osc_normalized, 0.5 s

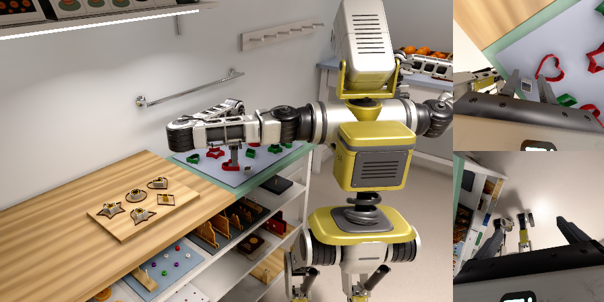R 336 -224 201, 0 0 -100, 0 -100 0, 110. L 259 361 72, 0 0 -100, 100 5 0, 39. Base. Camera -902 410 722, 88 -2 -47, -3 -100 -3

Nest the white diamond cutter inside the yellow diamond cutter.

[0.000, 0.000, 0.000, 0.000, 0.000, 0.000, -1.00, 0.049, -0.297, -0.110, 0.004, 0.003, 0.239, 0.29, 0.000, 0.000, 0.000]
